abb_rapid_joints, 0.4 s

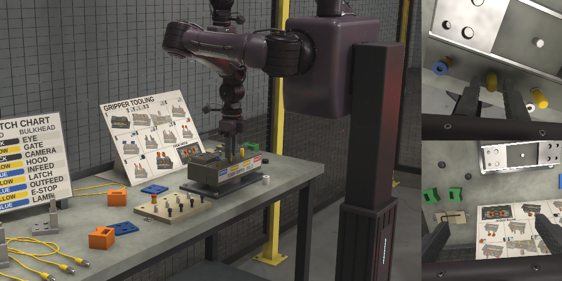R joints 139 16 -129 84 -74 48 148, 531 -124 400, 0 0 -100, 0 100 0, 110. L joints 96 14 -113 107 -67 -1 17, 379 15 114, 0 0 -100, 27 -96 0, 28. Torso joints 846. Base. Camera -737 1559 657, 59 -76 -25, -79 -62 1
T_ROB_R: MoveAbsJ [138.8,15.6,-129.0,83.9,-74.4,48.3,148.4], vmax, fine, tool0;
T_ROB_R: g_MoveTo 110.0;
T_ROB_L: MoveAbsJ [96.1,14.2,-113.1,107.4,-67.5,-1.0,17.3], vmax, fine, tool0;
T_ROB_L: g_MoveTo 28.4;
Set_torso [845.9];
Set_base [0.0,0.0,0.0];

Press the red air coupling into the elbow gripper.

T_ROB_R: MoveAbsJ [138.8,15.5,-129.0,83.8,-74.4,48.3,148.4], vmax, fine, tool0;
T_ROB_L: MoveAbsJ [99.5,21.4,-111.3,112.0,-70.1,1.4,17.9], vmax, fine, tool0;
T_ROB_L: g_MoveTo 33.8;
Set_base [-0.2,0.0,0.0];
